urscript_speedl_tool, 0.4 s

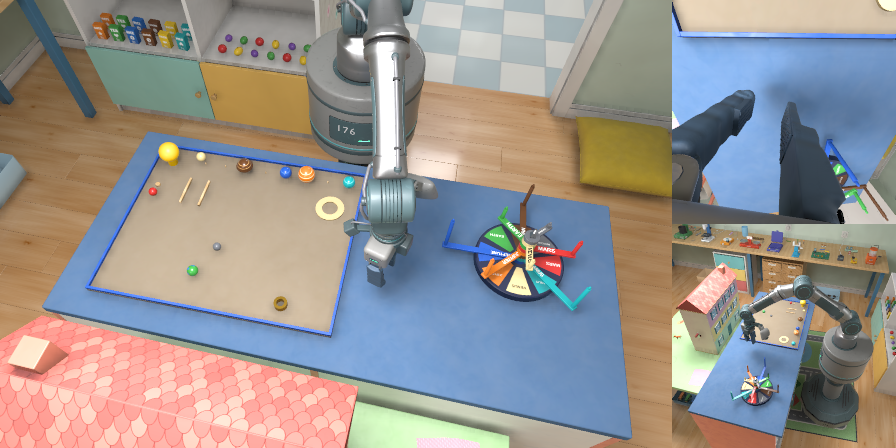R 94 900 509, 5 99 9, 48 -11 87, 37. Base. Camera 1009, -1 83 56, 100 1 0

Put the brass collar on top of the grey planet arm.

speedl(in_tool([0.160, -0.159, 0.047, 0.01, -0.10, 0.96]), a=5)
rq_move(150)
set_base([0.000, 0.000, 0.000])
